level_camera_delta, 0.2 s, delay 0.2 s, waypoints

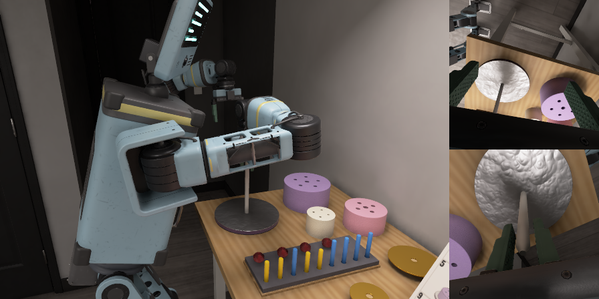R 75 419 1015, 0 100 0, -100 0 -3, 24. L 15 303 1292, 6 99 -15, 93 -1 36, 110. Base. Camera 1478, 0 33 95, 100 1 0

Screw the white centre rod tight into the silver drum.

R500500500500500500495 L500500500 B500500500
